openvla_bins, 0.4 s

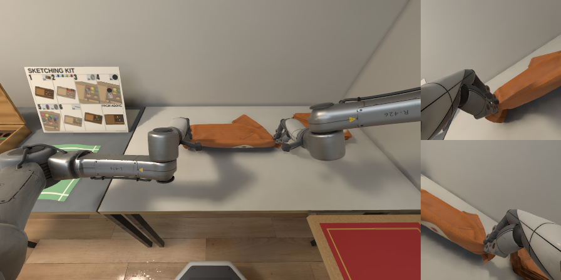R 271 -6 652, -7 41 91, 0 -91 41, 0, tips 17 41 136, 25 54 135, 6 56 136, -11 52 131. L -91 -10 652, 7 40 91, 0 92 -40, 0, tips 17 -40 135, 26 -52 135, 6 -53 135, -11 -51 131. Base. Head 0 46. Camera 559, 0 -69 -72

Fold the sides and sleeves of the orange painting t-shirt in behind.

126 168 124 128 128 128 1 128 128 128 128 128 128 128 128 128 128 128 128 128 167 124 128 128 128 0 129 128 129 128 128 128 128 128 128 128 128 128 128 128 128 128 128
